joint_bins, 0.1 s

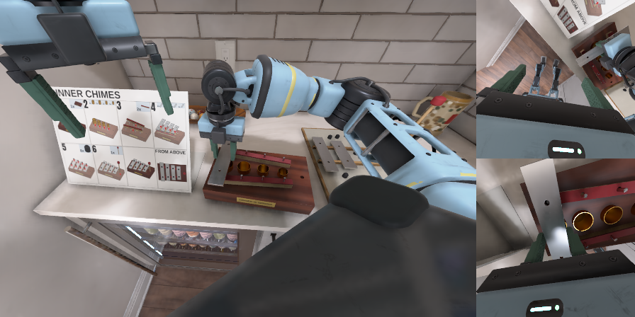R joints 114 40 -81 104 -87 99 -75, 485 -182 110, 0 0 -100, -65 -76 0, 41. L joints 147 9 -88 80 122 -102 75, 432 -5 318, 0 0 -100, 0 -100 0, 110. Torso joints 439. Base. Camera 166 -41 439, 61 -36 -71, -51 -86 0

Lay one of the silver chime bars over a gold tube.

128 127 127 129 126 128 129 77 128 128 128 128 128 128 128 255 128 128 128 128
